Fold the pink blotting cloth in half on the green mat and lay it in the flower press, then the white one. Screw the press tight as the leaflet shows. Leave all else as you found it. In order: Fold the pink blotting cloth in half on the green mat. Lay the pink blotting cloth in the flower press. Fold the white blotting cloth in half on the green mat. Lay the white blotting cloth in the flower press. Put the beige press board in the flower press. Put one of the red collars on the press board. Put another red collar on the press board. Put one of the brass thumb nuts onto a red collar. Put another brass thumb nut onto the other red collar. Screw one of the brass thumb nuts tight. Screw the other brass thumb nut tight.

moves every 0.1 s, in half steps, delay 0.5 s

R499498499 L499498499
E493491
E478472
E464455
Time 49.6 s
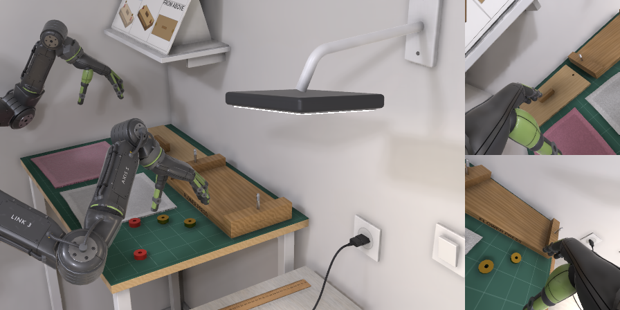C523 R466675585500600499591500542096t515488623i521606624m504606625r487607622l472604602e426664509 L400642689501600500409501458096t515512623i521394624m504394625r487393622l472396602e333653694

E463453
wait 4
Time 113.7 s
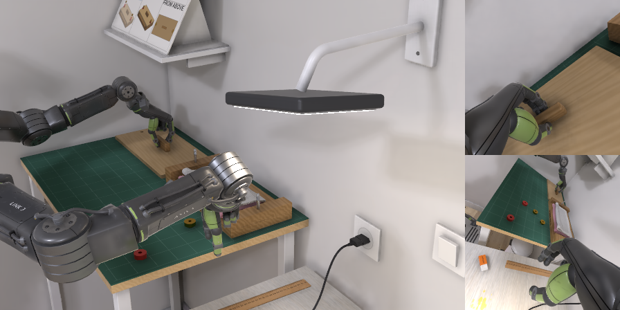C523 R491665523500600500480500598046t515516625i523577626m506577625r490541566l479539560e437626458 L438691720500600500415500447012t515468624i524441625m506441625r491460561l479461555e352659672

R497496497 L461412478
L456414469
L466422453r500498499l500499499
L487432437
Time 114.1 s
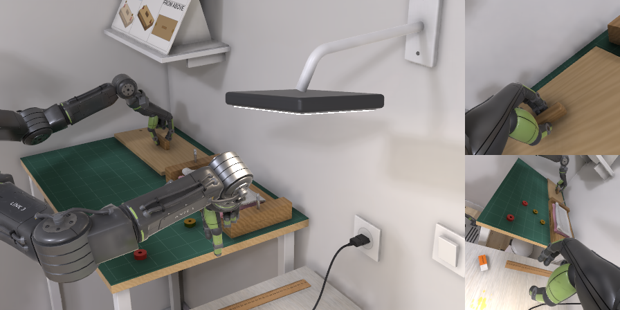C523 R491665523500600500480500598046t515516625i523577626m506577625r490541566l479539560e437626458 L438686720500600500415500447012t516468624i523440625m506441625r490459558l479460553e351656674

L521454421
L547476412
L561490405
L560494409
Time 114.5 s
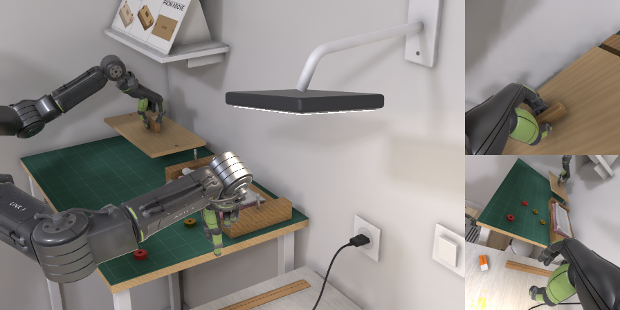C523 R491665522500600500480500598046t515516625i523577626m506577625r490541566l479539560e437626458 L431671715501600500415501447012t516468624i523440625m506441625r490458556l478459551e345654677

L559494411
L559492411
L559494411
L557494412
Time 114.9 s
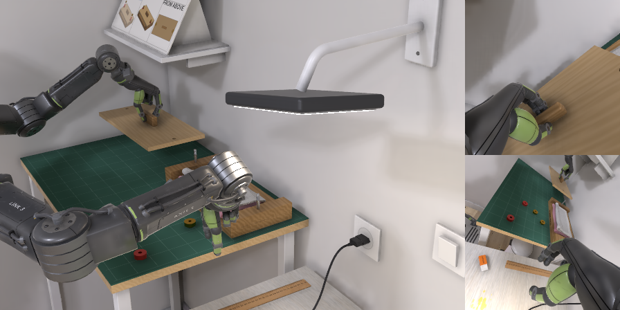C523 R491665523500600500480500598046t515516625i523577626m506577625r490541566l479539560e437626458 L434662700501600500415500447012t516468624i523440625m506441625r490457556l478458551e349653676

L559494411e560486459
L559494414
L559492414
L557494412
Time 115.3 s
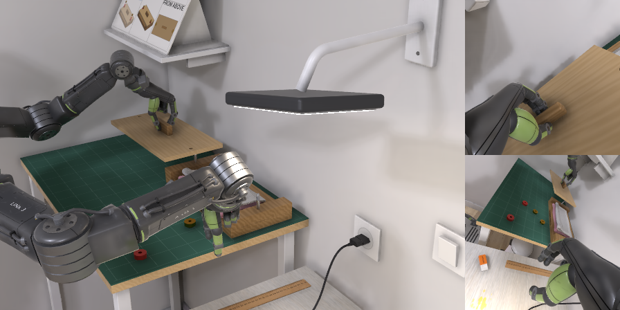C523 R491665522500600500480500598046t515516625i523577626m506577625r490541566l479539560e437626458 L449662678500600500415500447012t516468624i523440625m506441625r490457556l478458550e364654667

L557494410
L557494412
L556494417
L556496424t501479492m499511495e544456441
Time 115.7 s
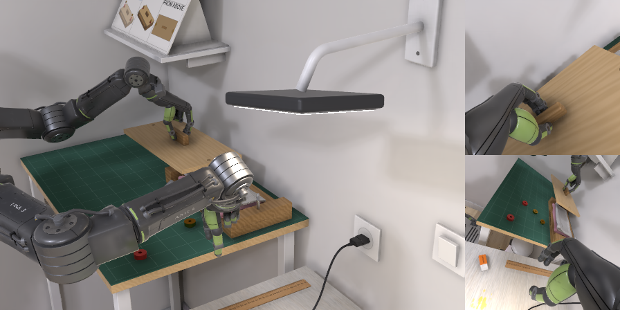C523 R491665522500600500480500598046t515516625i523577626m506577625r490541566l479539560e437626458 L463662659500600500415500447012t516468624i523441625m506441625r490457556l478458550e377651658

L552500453e533444457
L551504483e525448461
L540508508e521458465
L530506517e513462475
